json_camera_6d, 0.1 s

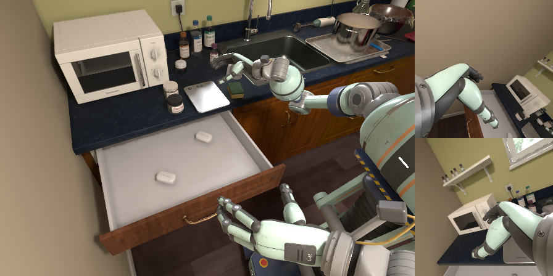R 37 -242 896, -89 40 22, -26 -84 48, 78, tips 15 1 125, 21 93 126, 4 93 125, -12 94 122. L 83 104 429, -23 -37 90, 97 -20 16, 96, tips 15 12 123, 21 -106 124, 4 -106 125, -13 -107 122. Camera 920, 0 -69 -73
{"right": {"position": [0.037, -0.242, 0.896], "rotation": [-0.378, -0.369, -0.849, -0.256, -0.840, 0.479], "gripper": 0.078, "thumb": [0.015, 0.001, 0.125], "index": [0.021, 0.093, 0.126], "middle": [0.004, 0.093, 0.125], "ring": [-0.012, 0.094, 0.122]}, "left": {"position": [0.083, 0.104, 0.429], "rotation": [-0.116, -0.908, -0.402, 0.967, -0.196, 0.162], "gripper": 0.096, "thumb": [0.015, 0.012, 0.123], "index": [0.021, -0.106, 0.124], "middle": [0.004, -0.106, 0.125], "ring": [-0.013, -0.107, 0.122]}}

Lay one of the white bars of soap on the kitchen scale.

{"right": {"position": [0.025, -0.200, 0.933], "rotation": [-0.430, -0.403, -0.808, -0.170, -0.843, 0.511], "gripper": 0.078, "thumb": [0.015, 0.000, 0.125], "index": [0.021, 0.093, 0.125], "middle": [0.004, 0.094, 0.125], "ring": [-0.012, 0.093, 0.122]}, "left": {"position": [0.082, 0.104, 0.429], "rotation": [-0.116, -0.908, -0.403, 0.967, -0.196, 0.163], "gripper": 0.096, "thumb": [0.015, 0.012, 0.123], "index": [0.021, -0.106, 0.124], "middle": [0.004, -0.106, 0.125], "ring": [-0.013, -0.107, 0.122]}}
